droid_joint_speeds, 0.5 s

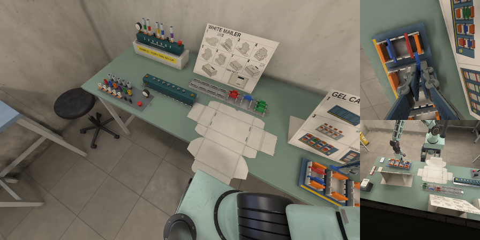R joints 69 44 36 96 -32 51 -108, 408 -358 120, -1 1 -100, 100 -3 -1, 5. Torso joints 403. Base. Camera -21 168 703, 45 25 -86, 48 -88 0

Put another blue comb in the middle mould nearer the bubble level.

[0.23, 0.28, -0.02, -0.47, -0.05, 0.20, -0.42, 1.00, 0.000, 0.000, 0.000, 0.000]
